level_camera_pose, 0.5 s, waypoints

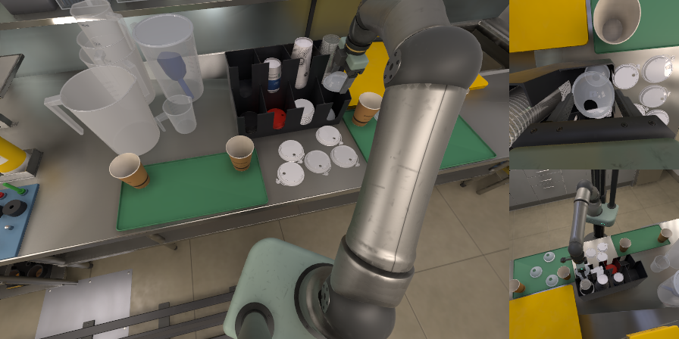R 289 486 629, -2 99 12, 20 12 -97, 77. Base. Head 20 60. Camera 672, 0 87 50, 100 0 0
R572621407498599512520512403077 B500500500 E500500

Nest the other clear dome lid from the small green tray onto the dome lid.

R572640409498599512520512403073
